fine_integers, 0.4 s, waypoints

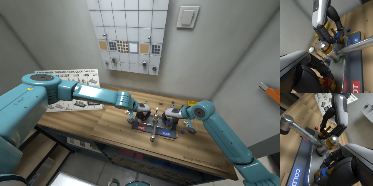R 470 -73 75, 0 0 -100, 44 90 0, 14, tips 23 32 124, 24 63 125, 4 59 124. L 465 76 75, -1 0 -100, -69 73 0, 14, tips 6 -31 122, 24 -56 124, 11 -63 126. Base. Camera 146 19 578, 72 18 -67, 24 -97 0
46958,-7320,7535,7076,30604,54,1389,2255,3212,12355,2431,6252,12483,422,5949,12415,46522,7625,7503,11553,-29126,28,1377,633,-3068,12247,2353,-5591,12393,1129,-6298,12574,0,0,0

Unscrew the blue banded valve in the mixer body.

46887,-7239,7615,-2942,31290,20,89,1438,6150,11018,2135,4514,11799,523,4646,11815,46798,7979,7494,22608,-21784,-1,145,2282,-6114,10997,2141,-4483,11943,494,-3850,11326,-44,-16,1
